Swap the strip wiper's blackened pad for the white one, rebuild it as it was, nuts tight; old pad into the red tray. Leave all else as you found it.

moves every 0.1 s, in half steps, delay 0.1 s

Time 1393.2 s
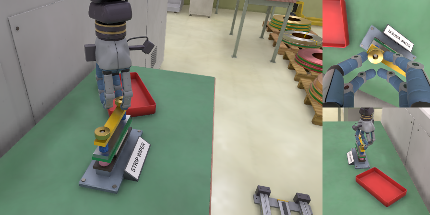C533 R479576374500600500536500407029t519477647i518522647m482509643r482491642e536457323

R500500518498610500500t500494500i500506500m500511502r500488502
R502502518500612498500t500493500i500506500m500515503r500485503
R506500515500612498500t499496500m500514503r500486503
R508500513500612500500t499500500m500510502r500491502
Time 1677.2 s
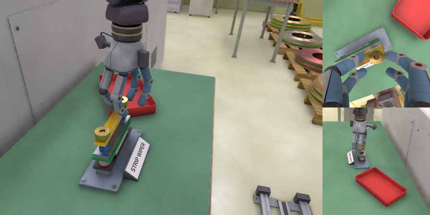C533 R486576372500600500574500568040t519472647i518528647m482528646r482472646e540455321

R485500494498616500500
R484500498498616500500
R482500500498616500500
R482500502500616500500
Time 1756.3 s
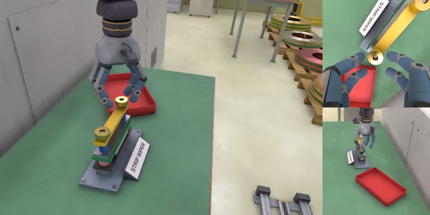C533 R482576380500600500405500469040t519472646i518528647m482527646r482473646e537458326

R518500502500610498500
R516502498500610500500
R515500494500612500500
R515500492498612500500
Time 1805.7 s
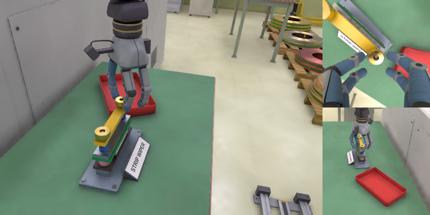C533 R487576377500600500462500592041t519471647i518528647m482528647r482472647e540456324

R504500481498616500500
R500500482498616500500
R496500482500616500500
R490500485500616500500
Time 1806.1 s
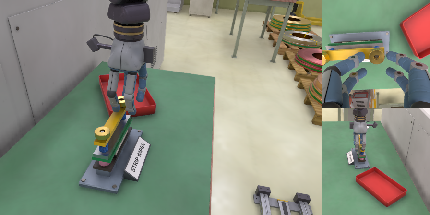C533 R487576374500600500541500591041t519471647i518528647m482528647r482472647e540455322

R488500487500616500500
R487500489498616500500
R485500492498616500500
R483500496498616500500
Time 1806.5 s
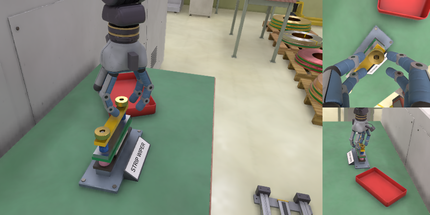C533 R485576372500600500594500533041t519471647i518528647m482528647r482472647e539455321

R482500498500616500500
R482500502498616498500
R484500504498608498500
R490502503500570500500
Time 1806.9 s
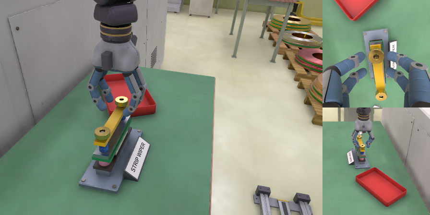C533 R481576372500600500590500456041t519471647i518528647m482528647r482472647e537456322

R496500500500530500500
R500500500500506500500
hold
Rt500502500i500498500m500498500r500502500
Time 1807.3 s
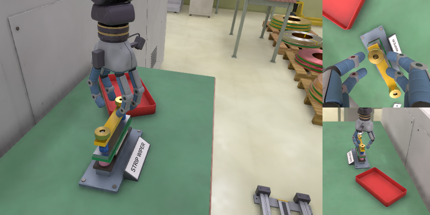C533 R481576372500600500583500444041t519471647i518528647m482528647r482472647e537456322

Rt500506500i500495500m500495500r500505500
hold
Rt500505500i500495500m500495500r500505500
Rt500505500i500495500m500495500r500505500
Rt500502500i500498500m500498500r500502500
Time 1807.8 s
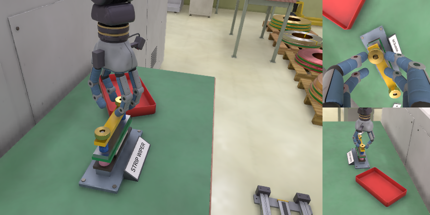C533 R481576372500600500583500445029t519477647i518523647m482523647r482477647e537456322

Rt500504498i500494498m500494498r500505498
Rt500508497i500488496m500489496r500511496
R500500500500498500500t500512495i500483493m500485494r500515494
R502500500500490500500i500484494
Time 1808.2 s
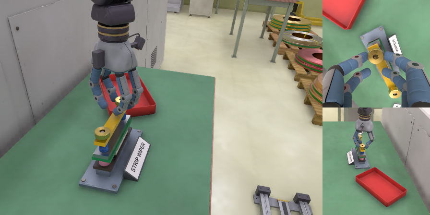C533 R481576372500600500583500445026t519479646i518521646m482517645r482483645e537456322

R504500498500478500500t500512496i500483494m500492497r500508497
R506498497500460500500m500497500r500503500
R508498497500440500500
R512500499502414500500
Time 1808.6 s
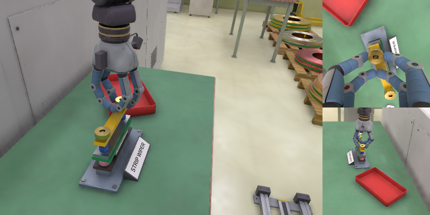C533 R482576372500600500593500463024t519480646i518520646m482507642r482493642e537456321

R516500498502394502500
R518498502500384502500
R517498504500380500500
R515500510502380500500
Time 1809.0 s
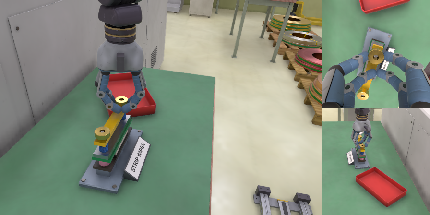C533 R485576371500600500597500524024t520480646i518520646m482507642r482493642e539455321

R513500511502380500500
R510500515502382500500t499510497i501484495
R506500517500380500500i501484495m500499500r500501500
R506500515500380500500i501485495
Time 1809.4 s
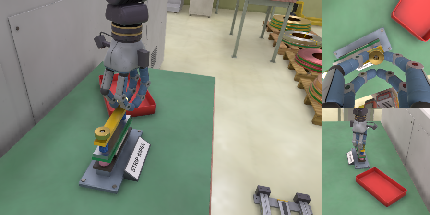C533 R487576374500600500539500592024t520480646i518520646m482507642r482493642e540455322

R500500516500380500500t499509497i501486495m500501500r500499500
R500500516502380500500t499508497i501488496m500502500r500498500
R496500517502380500500t499506498i501489497m500503501r500497501
R491500513500382500500t499506498i501490497m500503501r500497501
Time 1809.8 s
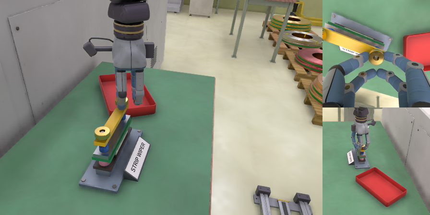C533 R487576378500600500458500591024t519480646i518521646m482508643r482492643e539456324

R489500513500382500500t499507498i501488496m500501501r500499501
R485500510500380500500i501488496
R483500508502380500500t499508497i501485495m500498499r500502499
R482500502502382500500t499507497i501488496m500500499r500500499
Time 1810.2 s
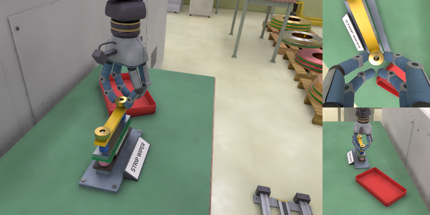C533 R485576380500600500405500530024t519480647i518521646m482510644r482490644e538458326

R482500498502382502500t499506498i501490497m500502500r500498500
R482500498500380502500t499507498i501490497m500502501r500498501
R483500494500380500500t500509497i501489496m500499500r500501500
R485500490502380500500t500511497i501486496m500496499r500504499
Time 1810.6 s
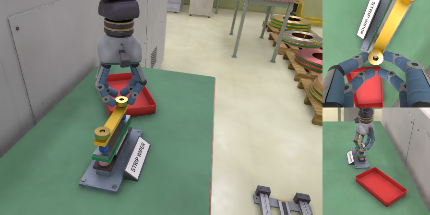C533 R481576379500600500413500451024t519479647i518520646m482511644r482489643e536458326

R488500485502382500500t500510497i501488496m500498499r500502499
R492498483502382500500t499508497i501489496m500501500r500499500
R492498485500382502500i501490496m500501500r500499500
R498500482500380500500t499507498i501492497m500503501r500497501
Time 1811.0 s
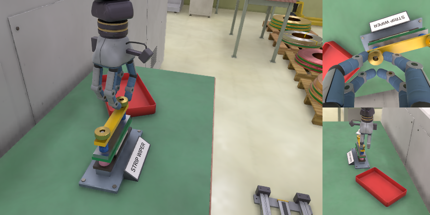C533 R479576377500600501477501403025t519479647i518520646m482509643r482491643e535458324

R500500482500384502500t499509497i501490497m500500501r500500501
R502500484500404500500i501490497m500501500r500499500
R505500489500430500500t499506498i501493498m500503501r500497501
R501500494500460500500t499508497i501491497m500501500r500499500
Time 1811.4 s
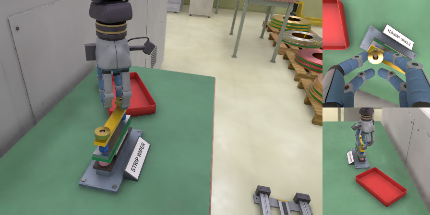C533 R479576374500600500548500412025t519479647i518520646m482510643r482490643e536457323

Rt500506498i501493498m500503501r500497501
Ri501493498
Rt500507498i501491498m500499500r500501500
Rt500506498i501493498
R500500500500506500500t500502500i500498500m500499500r500501500
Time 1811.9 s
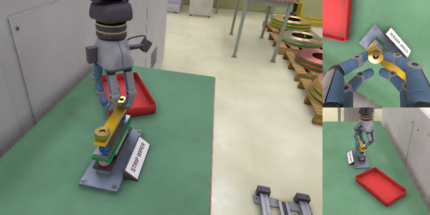C533 R480576373500600500558500418025t519479646i518520646m482512644r482488644e536457322

R500500502500514500500t500499500i500501500m500501500r500499500
R498500504500528500500m500502500r500498500
R497500506500544500500t500499499m500502500r500498500
R497500510500572500500i500501500m500502500r500498500
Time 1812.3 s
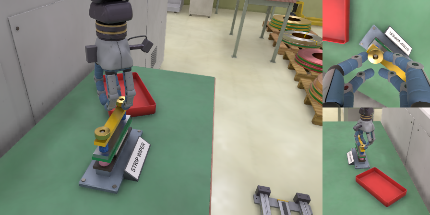C533 R479576374500600500546500411028t519477647i518521647m482512644r482488644e536457323

R498500514500598500500t500497499i500503499m500504500r500496500
R500500518500614500500t500493500i500507500m500511501r500489501
R502500518498616500500t500494501i500506500m500512502r500488502
R506500515498616500500t500497500m500510502r500490502
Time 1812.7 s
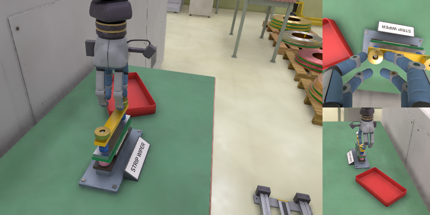C533 R479576377500600501479500402037t519473646i518525646m482519644r482481644e535458324

R510502515498616500500m500506501r500494501
R512502513500616498500t500501500m500504501r500496501
R515500510498616498500
R515500506498616500500
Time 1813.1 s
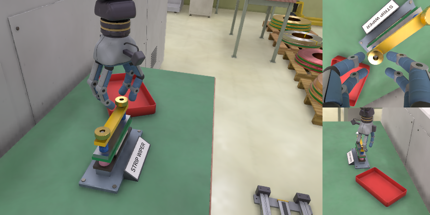C533 R481576380500600500415500448040t519471646i518528646m482527646r482473646e536458326

R517500504500616500500
R518500500500616500500
R518500496500616500500
R515500494498616500500
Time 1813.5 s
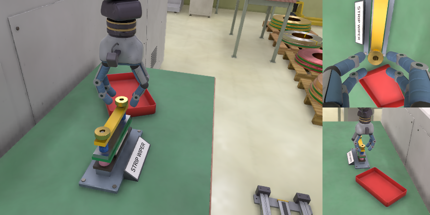C533 R484576380500600500401500516040t519472647i518528646m482528647r482472646e538458326

R513500490498616500500
R513498486500616500500
R508500485500608498500
R505502489498570498500
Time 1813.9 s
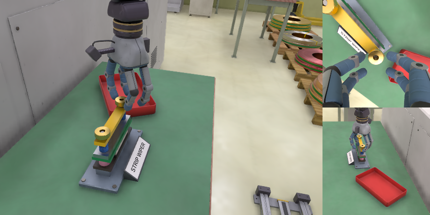C533 R487576378500600501452499588040t519472647i518528646m482528647r482472646e540456323

hold
R502500500500506500500
hold
hold
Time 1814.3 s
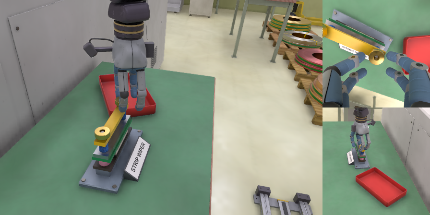C533 R488576377500600500473500596040t519472647i518528646m482528647r482472646e540456323

Rt500502500i500499500m500498500r500502500
Rt500505500i500495500m500495500r500505500
Ri500492500
Rt500505500i500496500m500495500r500505500
Rt500505500i500495500m500495500r500505500
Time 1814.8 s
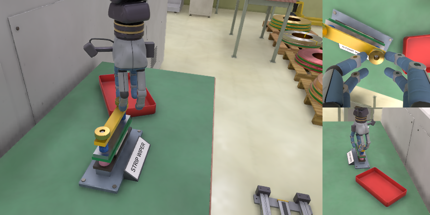C533 R488576377500600500472500596030t519477647i518523647m482523647r482477646e540456323

Rt500505500i500501500m500495500r500505500
Rt500501499i500497499m500498499r500502499
Rt500505498i500490497m500493497r500507497
Rt499508496i500483494m500488495r500512495
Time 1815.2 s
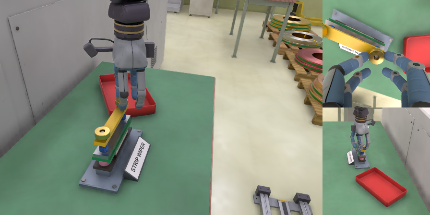C533 R488576377500600500472500596027t519479646i518522646m482518646r482482645e540456323

Rt500510496i500483494m500487495r500513495
R500498500500498500500t500511497i500482495m500490497r500510497
R498498500500490500500t500511497i500483495
R498498502500478502500
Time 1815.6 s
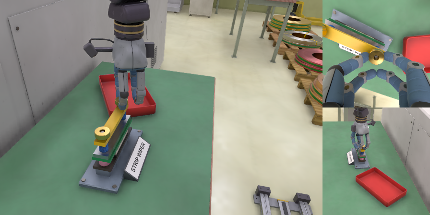C533 R488576377500600500470500595024t519480646i518521647m482507642r482493642e540456323

R497500506500458502500i500482494
R497500508500438500500t500510497i500483494m500499500r500501500
R493500511500418500500t499509497i500485495r500500501
R491500511502404500500i500487496m500501501r500499501
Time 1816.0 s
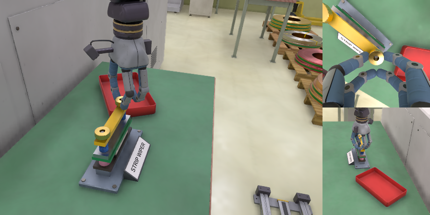C533 R487576379500600500435500576024t519480646i518520647m482507642r482493642e539456325

R487500508502396500500t499507497i500488496m500502501r500498501
R485500506502394500500i500489497m500503501r500497501
R485500508500394500500t499506498i500490497m500504501r500496501
R484500504500394500500i500491497
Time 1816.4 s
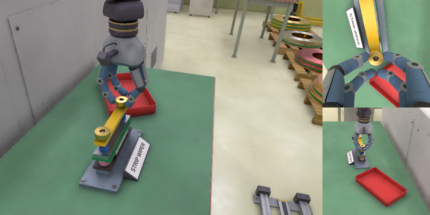C533 R484576380500600500401500514024t519480646i518520647m482510643r482490643e537458326

R484498500502396502500i500490497m500501500r500499500
R484498498502396502500t499510497i500487496m500497499r500503499
R485500494500394500500t500509497i500489496m500498499r500502499
R485500494500394500500t500510497i500488496m500497499r500503499
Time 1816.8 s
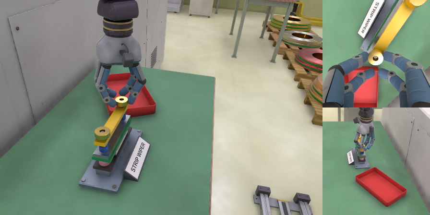C533 R481576379500600500417500444024t519479647i518519646m482509643r482490643e536458326

R489500489502394500500t499511496i500487495m500497499r500503499
R492500485502394500500t499511496i500486495r500503499
R492498485502394502500
R494500485500396500500t499510497i500487496r500501500
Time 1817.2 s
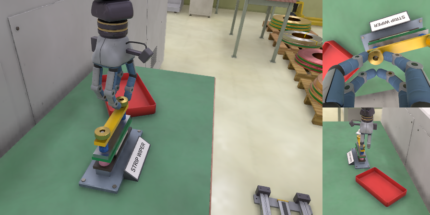C533 R479576377500600500476500403024t519479647i518520646m482507642r482493642e535458324

R500500484500396500500i500488496m500501500r500499500
R498500484500398500500
R504500485500412500500t499509497i500489496
R505500489500430500500m500501501
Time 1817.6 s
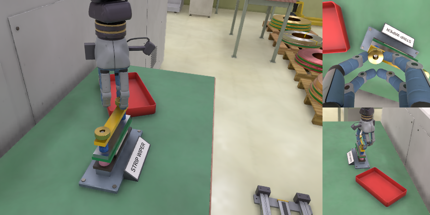C533 R479576374500600500543500409025t519479647i518520646m482508642r482492642e536457323

R505500495500460500500
Rt500510496
Rm500499499
hold
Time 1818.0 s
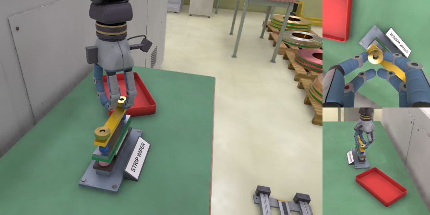C533 R480576373500600500558500418024t519479646i518520646m482508642r482492642e536457322

Rt500508497i500491497
R500500500500504500500t500503499i500497499m500501500
R498500502500512500500t500499500i500501500m500502501
R498500504500528500500r500499500
R497500506500546500500t500499500i500501500m500502501r500498500
R497500510500574500500t500499500m500502501
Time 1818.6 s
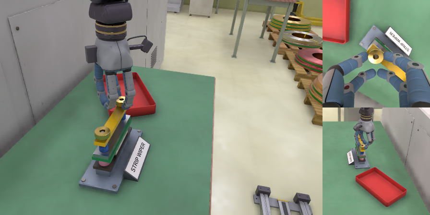C533 R479576374500600500546500411028t519478647i518521646m482509643r482491642e536457323

R498500514500598500500t500497500i500503500m500504501r500496501
R500500516498612500500t500493500i500507500m500511502r500489502
R502500518498616500500m500514502r500486503
R506500517500616500500t499497500i500504500m500513502r500486503
